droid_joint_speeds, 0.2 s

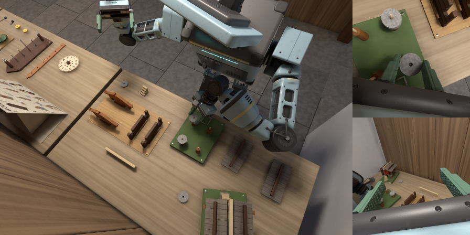R joints 45 58 55 133 -72 79 1, 347 -367 412, 79 61 -8, 61 -78 11, 110. L joints 102 22 -74 132 -123 97 66, 402 5 98, 41 -27 -87, -57 -82 -1, 43. Torso joints 391. Base. Camera 798 188 969, -37 -26 -89, -49 87 -5

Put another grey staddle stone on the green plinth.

[0.00, 0.00, 0.00, 0.00, 0.00, 0.00, 0.00, 0.00, -0.05, 0.01, -0.05, 0.00, -0.08, -0.03, -0.01, 0.69, 0.000, 0.000, 0.000, 0.00]
